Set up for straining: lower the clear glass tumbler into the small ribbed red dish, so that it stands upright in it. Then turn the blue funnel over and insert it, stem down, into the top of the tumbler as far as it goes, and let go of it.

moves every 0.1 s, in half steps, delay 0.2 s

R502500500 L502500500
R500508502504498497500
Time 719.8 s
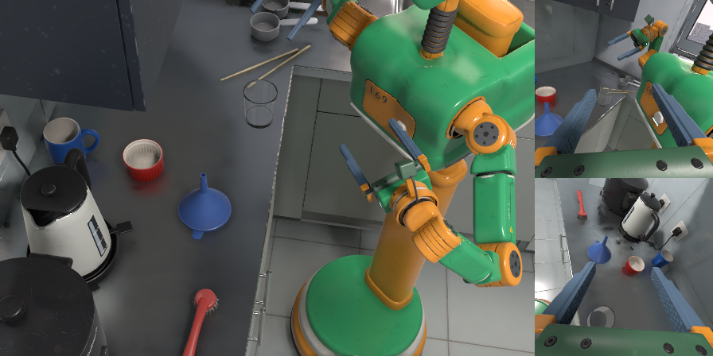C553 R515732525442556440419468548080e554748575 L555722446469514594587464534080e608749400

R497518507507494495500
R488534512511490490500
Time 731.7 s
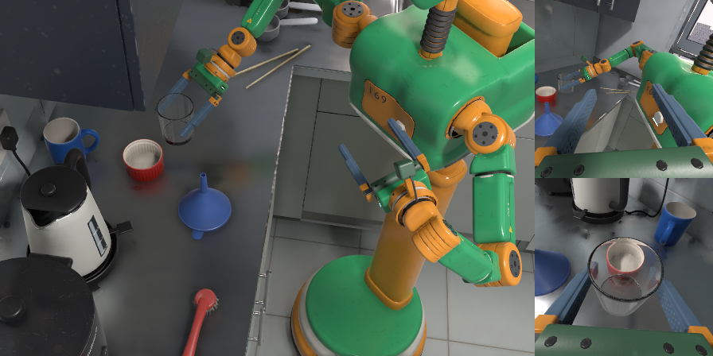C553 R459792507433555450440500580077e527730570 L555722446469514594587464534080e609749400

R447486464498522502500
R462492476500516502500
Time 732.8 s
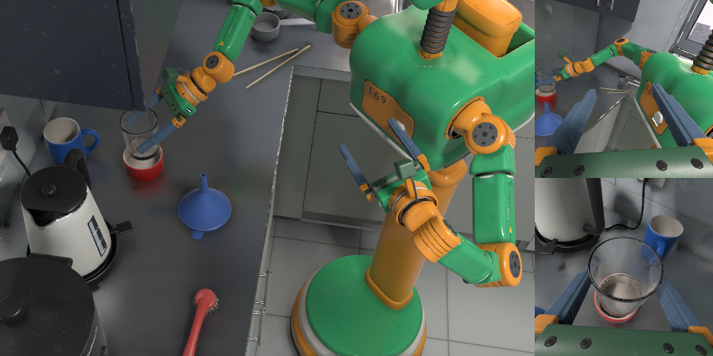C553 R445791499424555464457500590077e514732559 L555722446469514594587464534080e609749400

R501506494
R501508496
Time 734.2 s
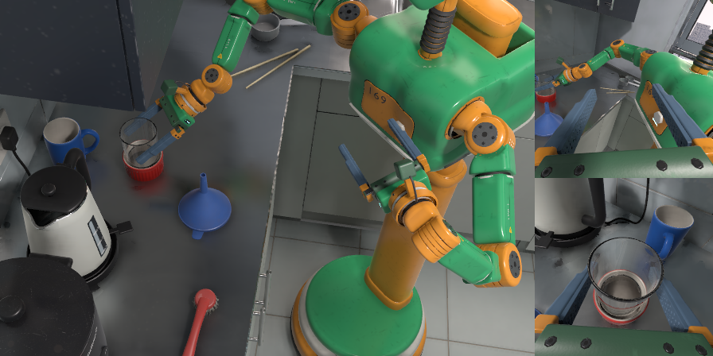C553 R445798497424555464457500590077e512735555 L555722446469514594587464534080e609749400

R502508502
R504508499
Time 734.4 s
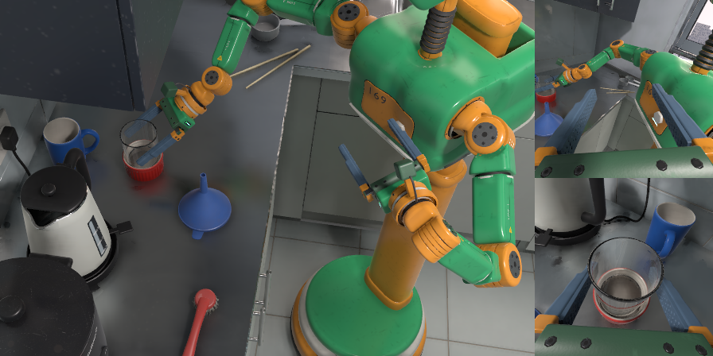C553 R445799497424555464457500590077e512736555 L555722446469514594587464534080e609749400

R504510499
R502510502
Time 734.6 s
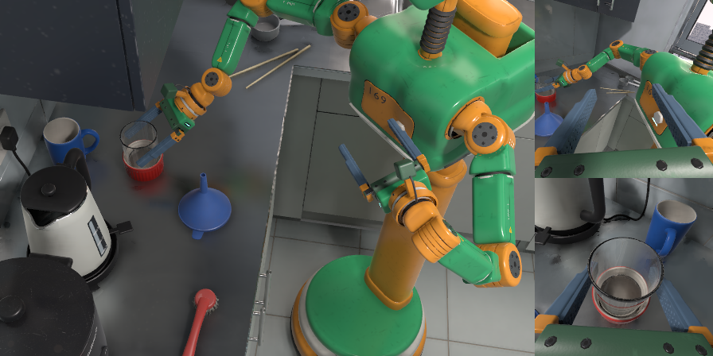C553 R445801497424555464457500590077e511736554 L555722446469514594587464534080e609749400

R502506502
R504504499
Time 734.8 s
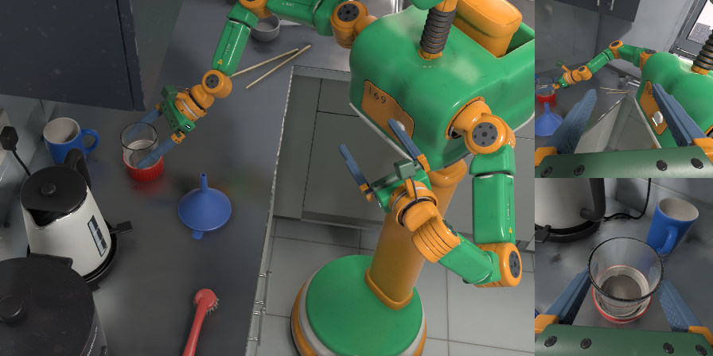C553 R445802497424555464457500590077e511737554 L555722446469514594587464534080e609749400

R504504499
R502504502
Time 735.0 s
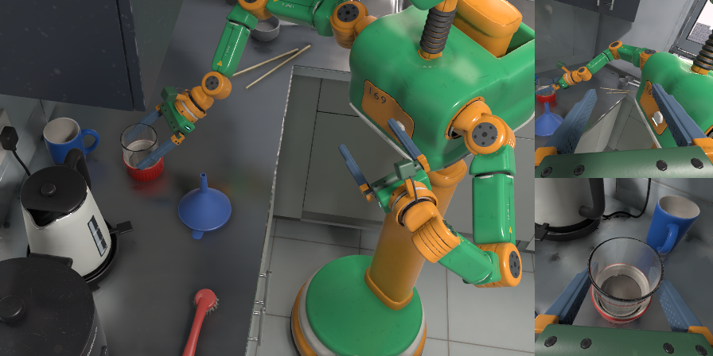C553 R445803497424555464457500590077e511737553 L555722446469514594587464534080e609749400

R502504502
R502506502
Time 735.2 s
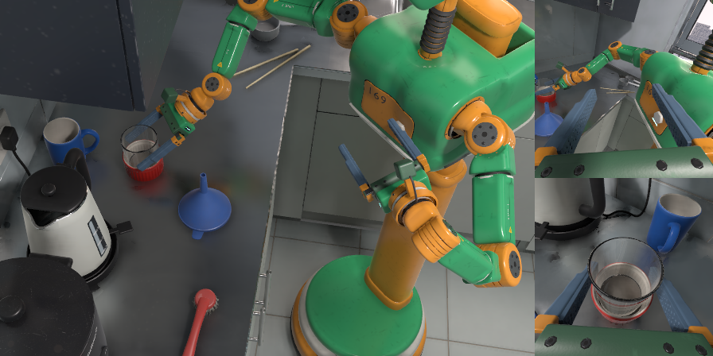C553 R445803497424555464457500590077e511738553 L555722446469514594587464534080e609749400

R502498500
hold
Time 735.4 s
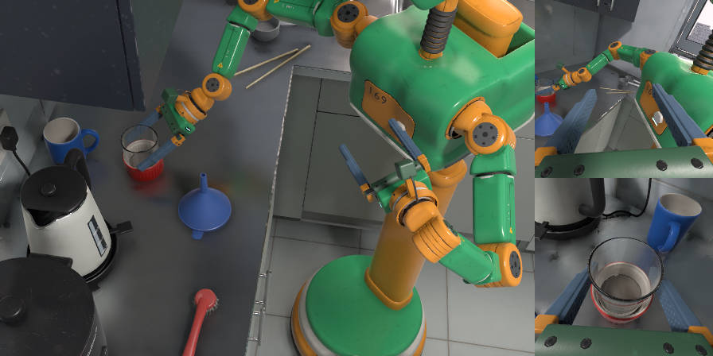C553 R445804497424554464457500590077e511738553 L555722446469514594587464534080e609749400

hold
hold
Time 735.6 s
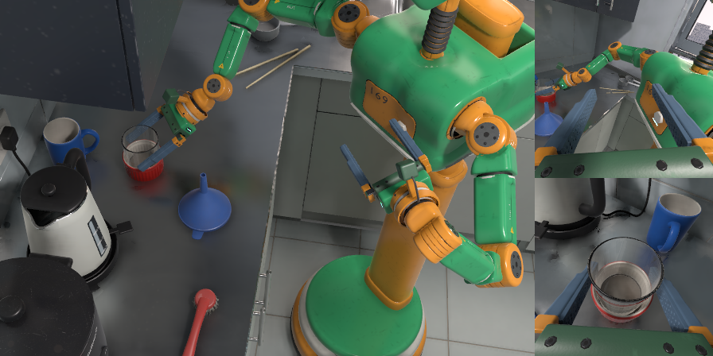C553 R445804497424555464457500590077e511738553 L555722446469514594587464534080e608749400

hold
hold
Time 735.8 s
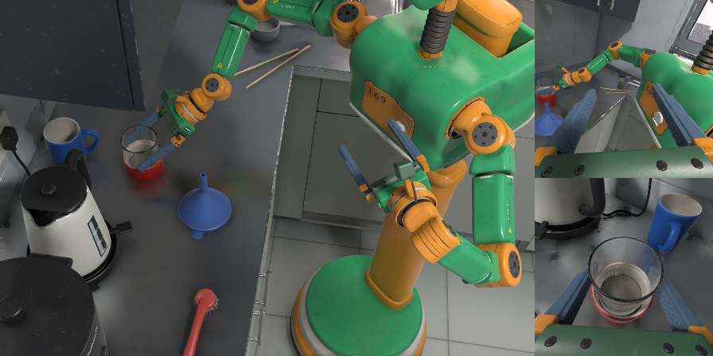C553 R445804497424555464457500590077e511738553 L555722446469514594587464534080e609749400

R502498502500500500510
hold
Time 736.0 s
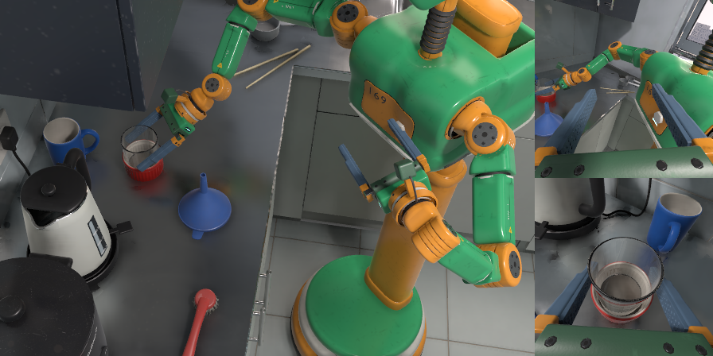C553 R445804497424555464457500590077e511738553 L555722446469514594587464534080e609749400

R507498503
R519498507
